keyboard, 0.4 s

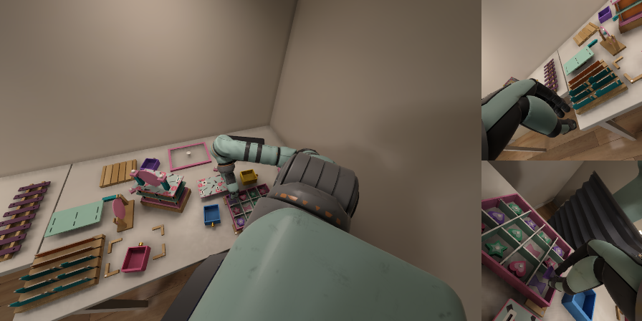R 0 575 325, 0 100 0, 31 0 -95, 0, tips 13 30 105, 13 48 105, 5 37 58. L -466 442 -77, 0 100 0, 59 0 -80, 14, tips 13 -26 105, 17 -52 106, 3 -52 106. Base. Head -59 46. Camera 637, 4 75 66, 100 -5 0

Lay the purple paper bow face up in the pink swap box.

R> f30 s2
